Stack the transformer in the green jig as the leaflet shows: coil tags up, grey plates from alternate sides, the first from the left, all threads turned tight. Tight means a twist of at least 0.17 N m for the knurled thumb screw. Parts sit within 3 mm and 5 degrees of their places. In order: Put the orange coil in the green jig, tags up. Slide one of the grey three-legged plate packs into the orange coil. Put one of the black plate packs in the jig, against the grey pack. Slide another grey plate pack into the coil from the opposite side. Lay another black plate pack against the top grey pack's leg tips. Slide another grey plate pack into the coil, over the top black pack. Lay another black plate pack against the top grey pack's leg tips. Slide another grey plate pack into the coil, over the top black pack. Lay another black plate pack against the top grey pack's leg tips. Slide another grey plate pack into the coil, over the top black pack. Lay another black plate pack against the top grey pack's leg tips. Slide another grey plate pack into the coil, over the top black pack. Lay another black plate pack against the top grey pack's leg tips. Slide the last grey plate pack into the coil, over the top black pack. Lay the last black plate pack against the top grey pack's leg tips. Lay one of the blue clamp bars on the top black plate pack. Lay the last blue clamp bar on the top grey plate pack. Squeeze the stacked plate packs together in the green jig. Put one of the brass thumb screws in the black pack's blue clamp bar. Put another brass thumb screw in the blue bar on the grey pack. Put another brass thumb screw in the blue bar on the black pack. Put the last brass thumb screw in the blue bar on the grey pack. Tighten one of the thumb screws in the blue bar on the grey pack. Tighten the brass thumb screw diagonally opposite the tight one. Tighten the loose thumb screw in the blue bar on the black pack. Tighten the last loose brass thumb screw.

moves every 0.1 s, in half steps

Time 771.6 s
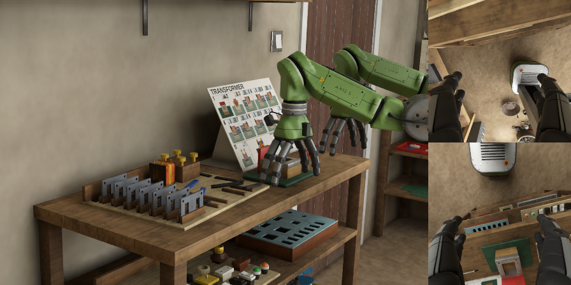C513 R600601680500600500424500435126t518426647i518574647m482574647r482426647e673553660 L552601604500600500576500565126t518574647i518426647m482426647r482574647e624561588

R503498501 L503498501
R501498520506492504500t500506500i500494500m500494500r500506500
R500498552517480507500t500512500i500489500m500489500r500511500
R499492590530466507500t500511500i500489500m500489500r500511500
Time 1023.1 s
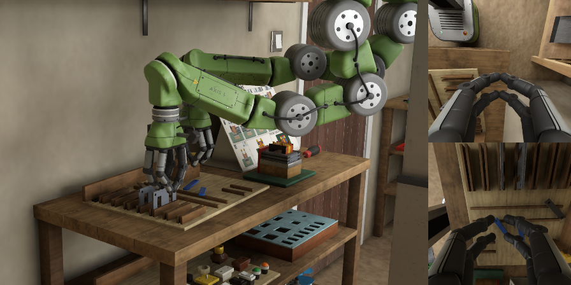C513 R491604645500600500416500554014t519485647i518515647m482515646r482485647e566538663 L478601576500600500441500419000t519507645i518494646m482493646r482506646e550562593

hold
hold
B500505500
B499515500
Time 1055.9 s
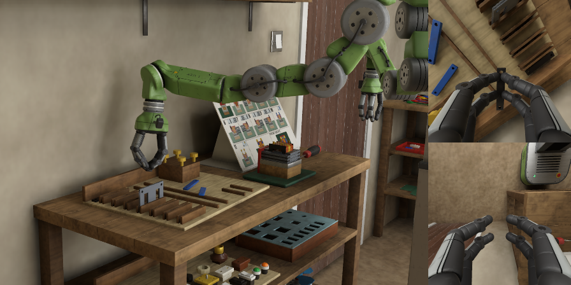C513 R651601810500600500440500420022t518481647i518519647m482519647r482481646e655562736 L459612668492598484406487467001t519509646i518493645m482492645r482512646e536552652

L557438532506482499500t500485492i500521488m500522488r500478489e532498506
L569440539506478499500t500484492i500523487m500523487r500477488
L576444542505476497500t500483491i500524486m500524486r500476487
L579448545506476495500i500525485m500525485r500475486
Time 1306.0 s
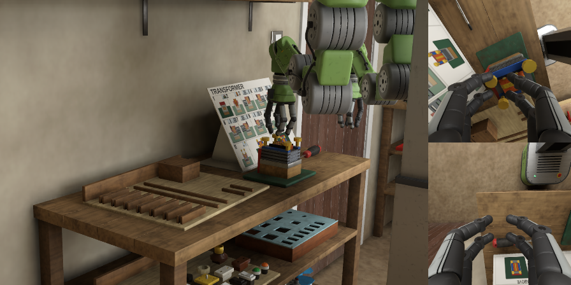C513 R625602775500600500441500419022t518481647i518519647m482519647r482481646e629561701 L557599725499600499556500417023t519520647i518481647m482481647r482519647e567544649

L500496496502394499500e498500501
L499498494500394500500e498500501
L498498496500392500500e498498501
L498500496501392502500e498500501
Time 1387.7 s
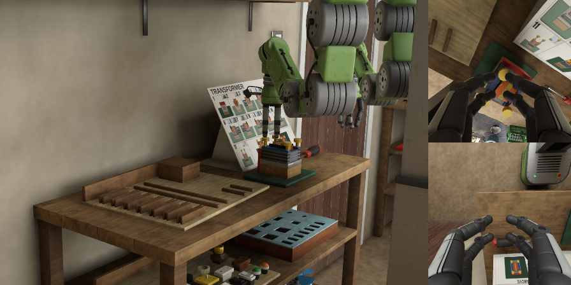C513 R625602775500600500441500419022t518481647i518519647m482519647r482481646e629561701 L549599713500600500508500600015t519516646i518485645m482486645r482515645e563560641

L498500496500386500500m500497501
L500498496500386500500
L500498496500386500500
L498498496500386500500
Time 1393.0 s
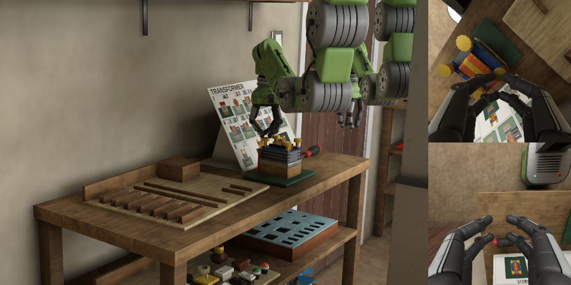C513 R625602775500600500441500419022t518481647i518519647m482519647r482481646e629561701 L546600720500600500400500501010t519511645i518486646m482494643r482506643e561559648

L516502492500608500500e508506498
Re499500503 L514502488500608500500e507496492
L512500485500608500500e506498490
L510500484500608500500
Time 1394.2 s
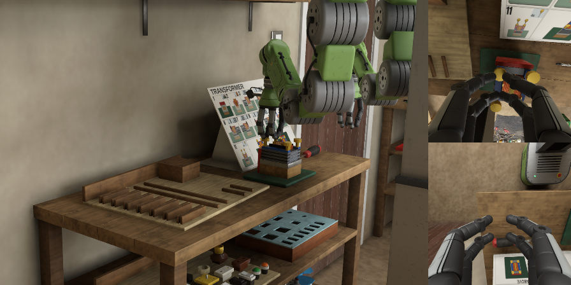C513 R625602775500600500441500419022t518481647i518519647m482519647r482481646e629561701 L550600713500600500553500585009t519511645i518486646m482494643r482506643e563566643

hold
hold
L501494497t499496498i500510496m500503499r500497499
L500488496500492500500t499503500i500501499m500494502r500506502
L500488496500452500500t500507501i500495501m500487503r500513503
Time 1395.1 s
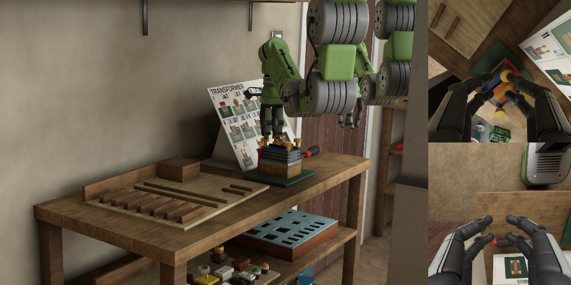C513 R625602775500600500441500419022t518481647i518519647m482519647r482481646e629561701 L549599713501600500476501597022t518519647i518481647m482482646r482518646e563560641

L498498496500386500500
L500500496501386502500r500501500
L499500494501388502500
L500498496500388500500
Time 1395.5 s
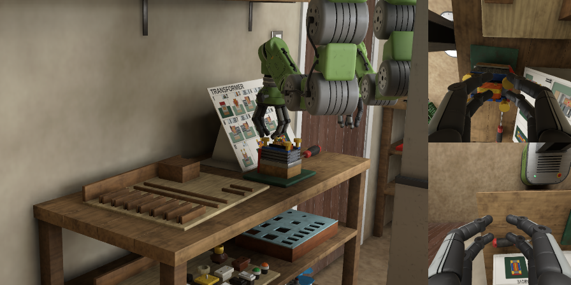C513 R625602775500600500441500419022t518481647i518519647m482519647r482481646e629561701 L549599713500600500410500544023t518519647i518481647m482480646r482519646e564556639

L500498496499386498500
L498498496500386500500
L497498495500388500500
L498498496500388500500
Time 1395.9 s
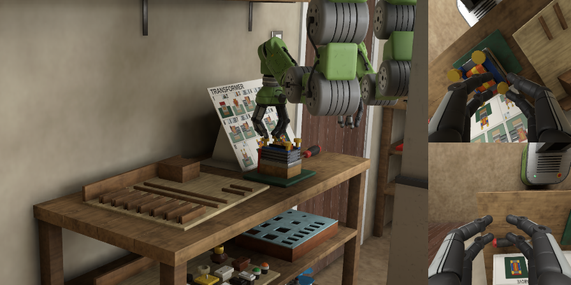C513 R625602775500600500441500419022t518481647i518519647m482519647r482481646e629561701 L549599712500600500408500460023t518519647i518481647m482480646r482520646e564550638

L498498496500386500500
L500498496500386500500
L499500494500388500500e501490497
L500500496500388500500e499500498
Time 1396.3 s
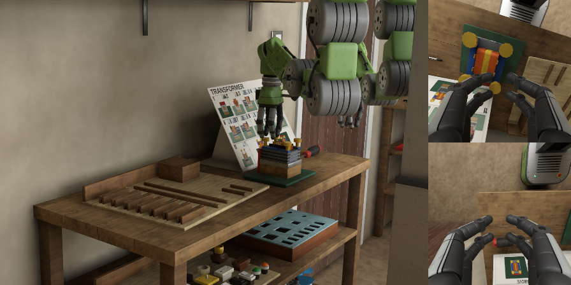C513 R625602775500600500441500419022t518481647i518519647m482519647r482481646e629561701 L548599712500600500472500404023t518519647i518481647m482480646r482520646e564546637

L498498496500388500500e500500500
L498498496500386500500e500500500
L498498496501386502500e500502500
L500498496500386500500e500502500
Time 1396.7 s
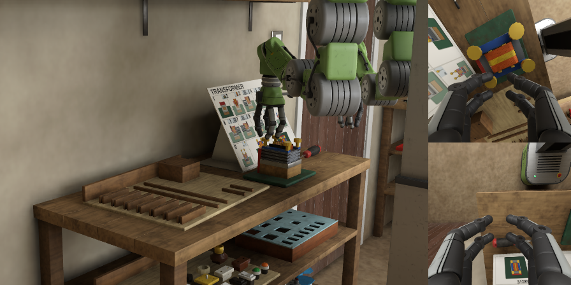C513 R625602775500600500441500419022t518481647i518519647m482519647r482481646e629561701 L548599712500600500555500416023t518519647i518481647m482480646r482520646e564546637

L500498496500386500500e500500500
L497498495500386500500e500500500
L498498496500388500500e500500500
L500500496500388500500e500502500
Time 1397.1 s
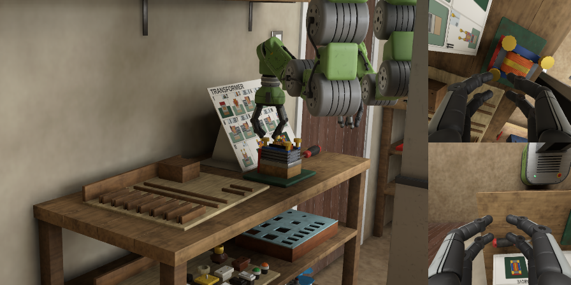C513 R625602775500600500441500419022t518481647i518519647m482519647r482481646e629561701 L547599712500600500599500488023t518519647i518481647m482480646r482520646e564546637

L501500497500394500500e500500500
L501506497501434502500
L501512497
L500510496500498500500
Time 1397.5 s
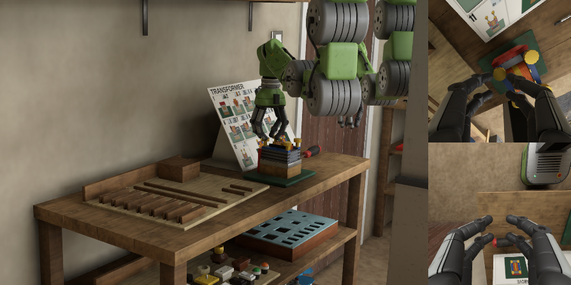C513 R625602775500600500441500419022t518481647i518519647m482519647r482481646e629561701 L547600712500600500593500538023t518519647i518481647m482480646r482520646e564547637

hold
L501498497
hold
Lt500497500i500503500m500502500r500498500
Lt500495500i500505500m500504500r500496500
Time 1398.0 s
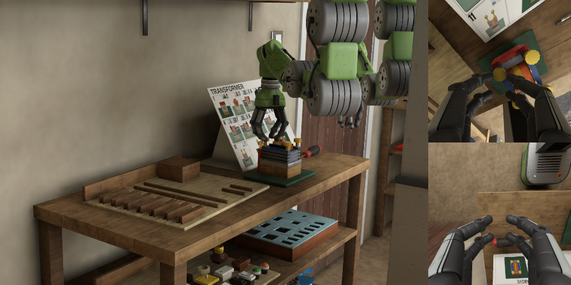C513 R625602775500600500441500419022t518481647i518519647m482519647r482481646e629561701 L547601712500600500593500538020t518518647i518482647m482481646r482519646e564547637

Lt500495500i500505500m500504500r500496500
Lt500501500i500500499m500504500r500496500
Lt500501499i500500499m500504500r500496500
Lt500495498i500508497m500504498r500496498
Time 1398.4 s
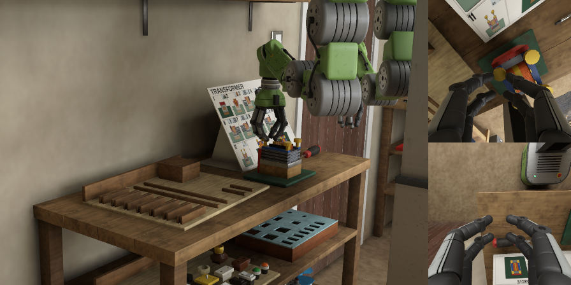C513 R625602775500600500441500419022t518481647i518519647m482519647r482481646e629561701 L547601712500600500593500538019t518517646i518482646m482486646r482514646e564547637

L498500496500506500500t500492498i500511497m500506497r500494497
L494500496500544500500
L488502495500586500500t500495499i500508498m500504499r500496499
L486502498500602500500t500496499i500509497m500504499r500496499
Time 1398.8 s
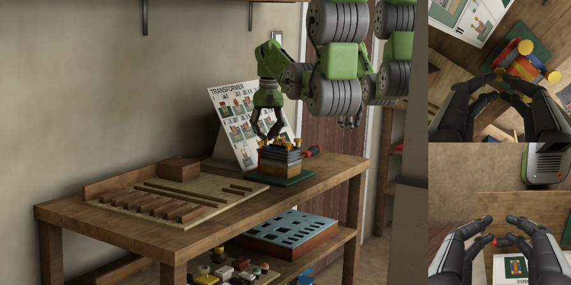C513 R625602775500600500441500419022t518481647i518519647m482519647r482481646e629561701 L545600711500600500600500496010t518512646i518486646m482492644r482508644e563548637

L485502501500606500500t500495498i500511496m500504499r500496499
L487502505499606498500t500494497i500512495m500504498r500496498
L488502506500608500500t500493497i500513495m500505498r500495498
L491502509500606500500t500492496i500514494m500506497r500494497
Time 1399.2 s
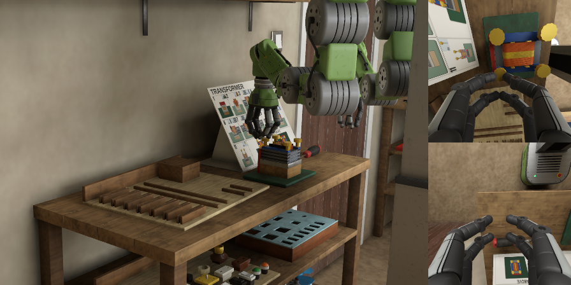C513 R625602775500600500441500419022t518481647i518519647m482519647r482481646e629561701 L542600713500600500566500425009t518512645i518487646m482494643r482506643e561551639

L494502510500606500500
L497502513500606500500
L500502513500608500500
L504502512500608500500
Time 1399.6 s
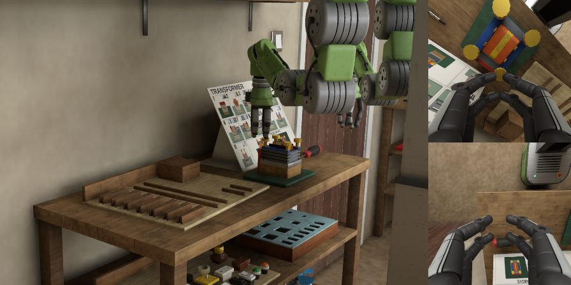C513 R625602775500600500441500419022t518481647i518519647m482519647r482481646e629561701 L541601716500600500492500400009t518512645i518487646m482494643r482506643e560554643

L506502512500608500500
L510502511500606500500
L511500508500606500500
L514500506500606500500
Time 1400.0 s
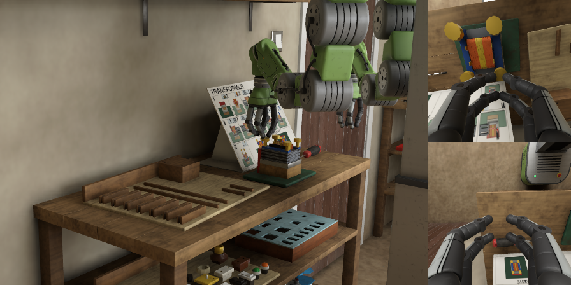C513 R625602775500600500441500419022t518481647i518519647m482519647r482481646e629561701 L543601720500600500423500437009t518512645i518487646m482494643r482506643e560556646

L515500503500606500500
L516500501500606500500
L517500498500606500500
L517500494500606500500
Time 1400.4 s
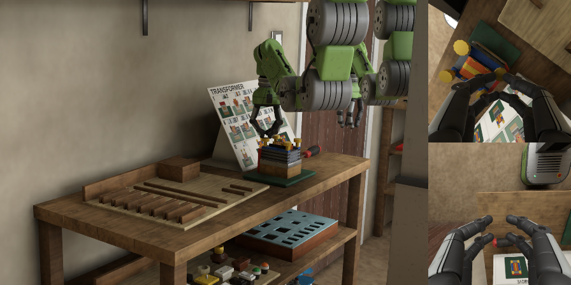C513 R625602775500600500441500419022t518481647i518519647m482519647r482481646e629561701 L546601720500600499401500512009t518512645i518487646m482494643r482506643e561558648

L516500492502606499500
L514500488502606499500e508510494
Re499500503 L513500486500606500500e506498490
L510500484500604500500
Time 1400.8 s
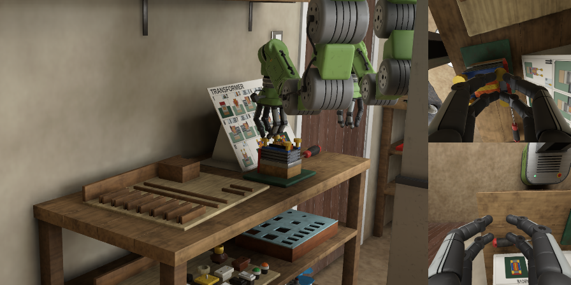C513 R625602775500600500441500419022t518481647i518519647m482519647r482481646e629561701 L549601718500600500441500580009t518512645i518487646m482494643r482506643e563560646

L507500483500604500500
L504500482500604500500
L502500481500606500500
L497500481500606500500
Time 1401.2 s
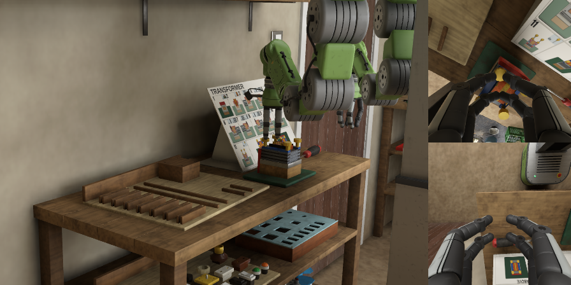C513 R625602775500600500441500419022t518481647i518519647m482519647r482481646e629561701 L550601715500600500517500599009t518512645i518487646m482494643r482506643e564564644

L496500484499596498500
L497500490499560498500
L500500496500520500500
hold
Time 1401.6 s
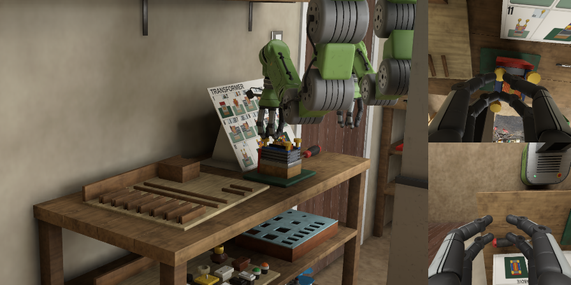C513 R625602775500600500441500419022t518481647i518519647m482519647r482481646e629561701 L549601713500600500551500586009t518512645i518487646m482494643r482506643e563566643

L501500497500500500500
hold
Li500514494
L501492497t500495498i500510496m500501499r500499499
L501486497500492500500t500502500i500501499m500493502r500507502
L501486497500452500500t500507501i500494501m500488504r500512504
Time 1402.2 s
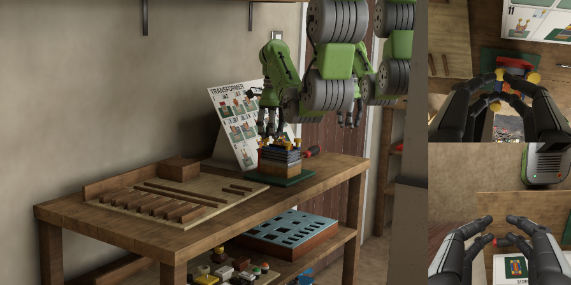C513 R625602775500600500441500419022t518481647i518519647m482519647r482481646e629561701 L549600713500600500549500587007t518511645i518489645m482492643r482508643e563565643

L500492496500408500500m500488504r500512504
L499498494500390500500i500493502
L498498496500388500500
L498498496500388500500m500499500r500501500
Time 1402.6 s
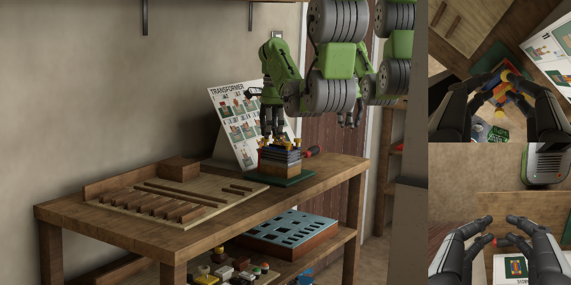C513 R625602775500600500441500419022t518481647i518519647m482519647r482481646e629561701 L549599713500600500474501597022t518519646i518481647m482481647r482519647e563560641

L498498496500388500500
L498500496500388500500
L500498496500386500500
L500498496500386500500
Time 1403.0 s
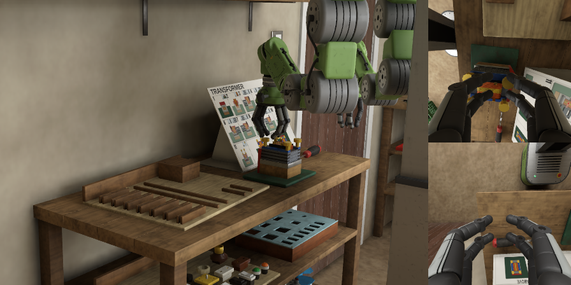C513 R625602775500600500441500419022t518481647i518519647m482519647r482481646e629561701 L549599713501600500410501543023t518519646i518481647m482481647r482519647e564555639

L497498495498388501500
L497500495498388501500
L498498496500386500500
L500498496500386500500
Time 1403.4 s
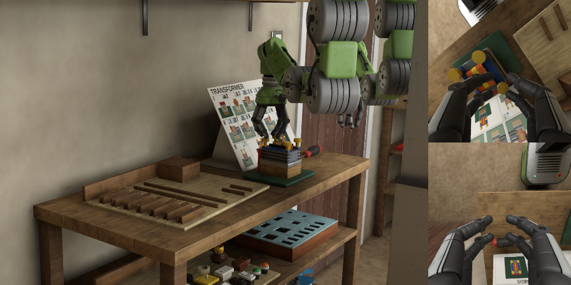C513 R625602775500600500441500419022t518481647i518519647m482519647r482481646e629561701 L548599713501600500409500458023t518519646i518481647m482481647r482519647e564550638

L500498496500388500500
L498498496500388500500
L497498495500386500500
L500498496498386501500e500492500
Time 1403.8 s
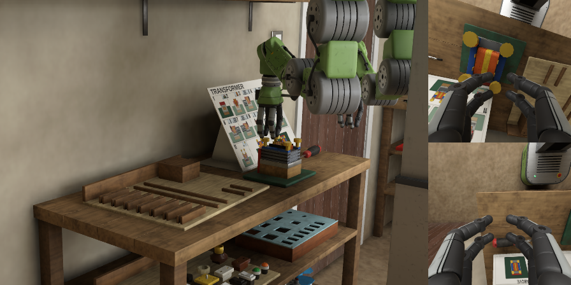C513 R625602775500600500441500419022t518481647i518519647m482519647r482481646e629561701 L548599712501600500473500404023t518519646i518481647m482481647r482519647e564545637

L500500496498388501500e501500502
L498500496500388500500e500500500
L498498496501388502500e499502498
L499498494500386500500e500504500
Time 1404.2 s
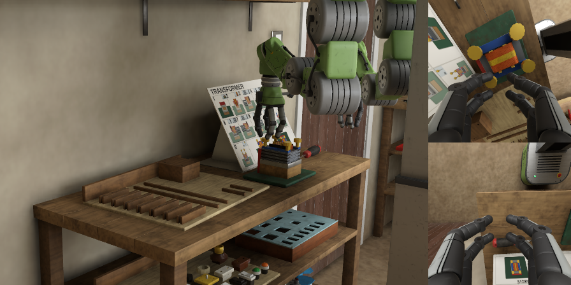C513 R625602775500600500441500419022t518481647i518519647m482519647r482481646e629561701 L548599712500600500556500417023t518519646i518481647m482481647r482519647e564545637

L499498494500386500500e498500501
L498498496500386500500e498500501
L500500496500388500500e498502501
L500500496500386500500e500502500
